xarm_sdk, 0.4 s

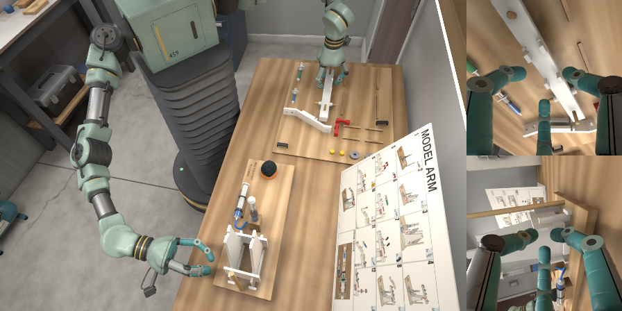R 744 -280 85, 68 69 -23, -54 27 -80, 20, tips 0 -18 146, 15 9 147, -16 9 147. L 393 414 73, 0 0 -100, 73 68 0, 54, tips 0 35 147, 30 -17 147, -30 -17 147. Base. Camera 981 -230 799, -56 20 -81, 50 85 -13
right.set_servo_cartesian([743.5, -280.2, 84.8, -106.0, 33.9, -53.7])
right.set_gripper_position(118)
right.move_thumb(0.0, -17.8, 146.1)
right.move_index(15.3, 8.9, 146.5)
right.move_middle(-15.6, 9.5, 146.7)
left.set_servo_cartesian([393.3, 414.4, 73.4, -179.8, 0.0, 133.1])
left.set_gripper_position(324)
left.move_thumb(0.0, 35.1, 146.6)
left.move_index(30.4, -17.3, 146.8)
left.move_middle(-30.4, -17.3, 146.6)
base.move(0.0, 0.0, 0.0)

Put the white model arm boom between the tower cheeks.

right.set_servo_cartesian([743.8, -280.3, 84.6, -106.0, 33.9, -53.7])
right.set_gripper_position(115)
right.move_thumb(0.0, -17.3, 146.3)
right.move_index(15.5, 9.1, 146.7)
right.move_middle(-15.2, 9.4, 146.5)
left.set_servo_cartesian([394.4, 414.1, 46.5, -179.8, 0.0, 133.1])
left.set_gripper_position(325)
left.move_thumb(0.0, 35.0, 147.0)
left.move_index(30.7, -17.4, 146.9)
left.move_middle(-30.7, -17.6, 146.7)
